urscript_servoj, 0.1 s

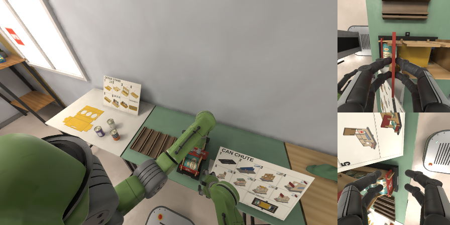R joints -22 -57 52 101 25 -87 -133, 352 -86 129, 38 16 -91, -92 1 -38, 51, tips 19 -34 146, 18 33 146, -18 33 146, -18 -33 146. L joints -26 -10 72 48 57 -144 -97, 469 10 228, -1 1 -100, 100 -1 -1, 5, tips 19 10 147, 18 -11 147, -18 -11 147, -18 10 147. Torso joints 834. Base. Camera 106 29 881, 64 26 -73, 37 -93 0
servoj([-0.3918, -0.9863, 0.9108, 1.7705, 0.4392, -1.5111, -2.3299]) # right
rq_move(153) # right
set_thumb([0.019, -0.034, 0.146]) # right
set_index([0.018, 0.033, 0.146]) # right
set_middle([-0.018, 0.033, 0.146]) # right
set_ring([-0.018, -0.033, 0.146]) # right
servoj([-0.4505, -0.1811, 1.2617, 0.8463, 0.9977, -2.5192, -1.7001]) # left
rq_move(245) # left
set_thumb([0.019, 0.010, 0.147]) # left
set_index([0.018, -0.011, 0.147]) # left
set_middle([-0.018, -0.011, 0.147]) # left
set_ring([-0.018, 0.010, 0.147]) # left
set_torso([0.834])
set_base([0.000, 0.000, 0.0000])

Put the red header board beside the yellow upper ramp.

servoj([-0.2384, -1.0317, 0.8779, 1.8299, 0.4160, -1.4803, -2.5051]) # right
rq_move(163) # right
set_thumb([0.019, -0.033, 0.146]) # right
set_index([0.018, 0.032, 0.146]) # right
set_middle([-0.018, 0.032, 0.146]) # right
servoj([-0.4458, -0.1964, 1.3471, 0.8126, 1.0417, -2.5794, -1.6574]) # left
rq_move(246) # left
set_thumb([0.019, 0.011, 0.146]) # left
set_index([0.018, -0.013, 0.146]) # left
set_middle([-0.018, -0.013, 0.146]) # left
set_ring([-0.018, 0.012, 0.146]) # left
set_base([0.000, 0.000, 0.0002])
